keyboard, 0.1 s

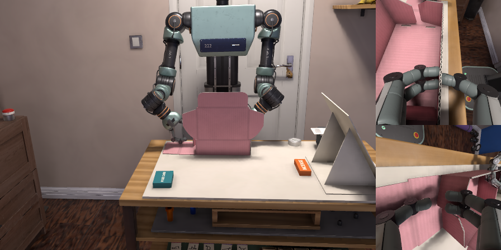R -12 548 1458, 66 75 2, 75 -66 -6, 20, tips 0 -19 129, 12 18 130, -12 18 130. L 190 538 1471, -69 72 5, 9 1 100, 0, tips 0 10 128, 12 -5 129, -12 -5 129. Base. Camera 592, -1 32 95, 100 3 0

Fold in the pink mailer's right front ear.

R> d14 s5 j1
